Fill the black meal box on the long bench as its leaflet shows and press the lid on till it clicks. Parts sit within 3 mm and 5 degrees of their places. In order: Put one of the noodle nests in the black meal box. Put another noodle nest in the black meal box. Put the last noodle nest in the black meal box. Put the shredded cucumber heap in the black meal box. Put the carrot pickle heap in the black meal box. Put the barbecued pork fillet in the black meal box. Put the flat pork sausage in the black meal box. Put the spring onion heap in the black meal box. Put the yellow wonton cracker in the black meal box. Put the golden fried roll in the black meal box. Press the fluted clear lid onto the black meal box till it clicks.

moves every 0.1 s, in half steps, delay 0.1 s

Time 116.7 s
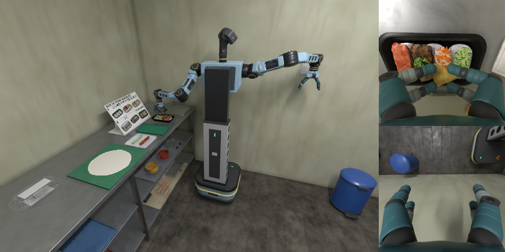C527 R737615613500600500407500537112t519434631i519566631m481566631r481434631e670553577 L421685673500600500407500537015t519515609i519484609m481484609r481516610e479622624

L498540501500502500500t500498499i500503498m500504497r500496498
L500526500t500499500i500501499m500501499r500499499
Lt500501500i500499500m500499500r500501500
Lt500504500i500496500m500496500r500504500
Lt500505500i500495500m500495500r500505500
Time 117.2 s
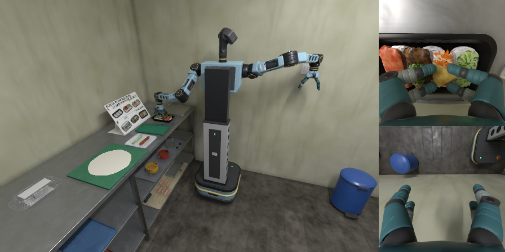C527 R737615613500600500407500537112t519434631i519566631m481566631r481434631e670553577 L421690673500600500408500538017t519516609i519483609m481483609r481517610e479623625

Li500497500m500497500r500503500
hold
L498502501
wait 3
L500502503499510498500
L500502503499520498500
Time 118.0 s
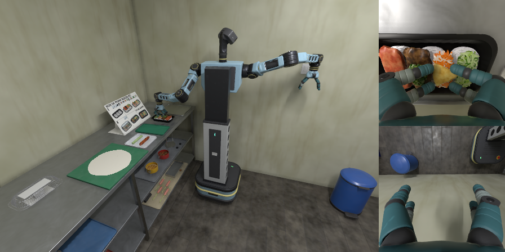C527 R737615613500600500407500537112t519434631i519566631m481566631r481434631e670553577 L421690673500600500408500538024t519520610i519480609m481480609r481520610e479623625

L498504501500528500500
L498504501500528500500
L498502501500520500500
hold
hold
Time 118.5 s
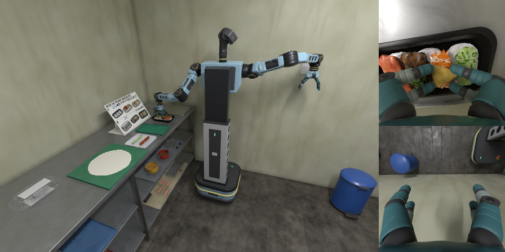C527 R737615613500600500407500537112t519434631i519566631m481566631r481434631e670553577 L421691673500600500415500553024t519520610i519480609m481480609r481520610e478622625

Lt500495500i500505500m500505500r500494500
hold
Lt500495500i500505500m500505500
Lt500495500i500505500m500505500r500499500
L498502501t500500499i500500499m500505500r500500499
